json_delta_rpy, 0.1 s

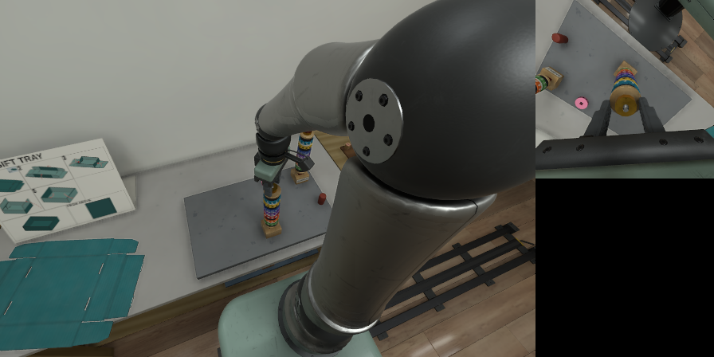R 357 -12 297, 0 0 -100, -69 72 0, 41. Base. Head -19 52. Camera 3 125 818, 58 -20 -79, -33 -94 0

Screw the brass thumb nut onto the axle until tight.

{"arm": {"rotation": {"roll": 0.0, "pitch": 0.0, "yaw": 11.8}}}
